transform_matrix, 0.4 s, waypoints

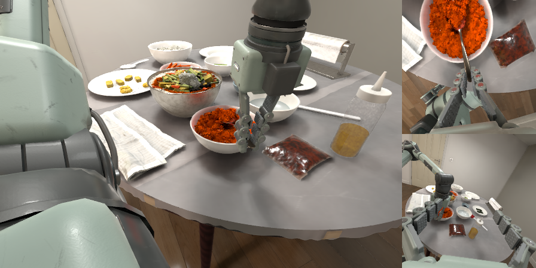R 389 16 333, 38 92 -7, 92 -36 15, 116. L 356 243 89, 4 9 -99, 90 -43 0, 9. Camera 121 70 304, 49 65 -58, 80 -60 0
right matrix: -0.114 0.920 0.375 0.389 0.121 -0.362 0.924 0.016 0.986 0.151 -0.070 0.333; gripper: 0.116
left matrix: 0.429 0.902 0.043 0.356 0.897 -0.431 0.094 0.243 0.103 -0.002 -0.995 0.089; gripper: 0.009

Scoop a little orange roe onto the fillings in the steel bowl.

left matrix: 0.410 0.906 0.105 0.354 0.876 -0.423 0.233 0.238 0.255 -0.004 -0.967 0.092; gripper: 0.000
